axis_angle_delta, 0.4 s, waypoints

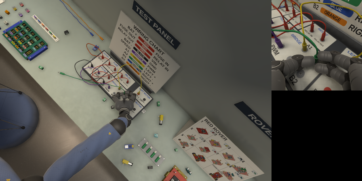R 908 -503 52, 46 62 -63, 84 -54 8, 1, tips 0 -16 159, 15 10 157, -15 6 158. Base. Camera 619 -747 1277, 28 17 -94, 83 -53 15

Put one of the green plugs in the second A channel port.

position: 0.0 0.0 0.3; rotation: 0.98 -0.22 0.00 1.0; gripper: 0.0; thumb: 0.0 0.6 -0.3; index: 0.0 -0.5 0.0; middle: 0.0 0.0 0.0
base: 0.0 0.0 0.0
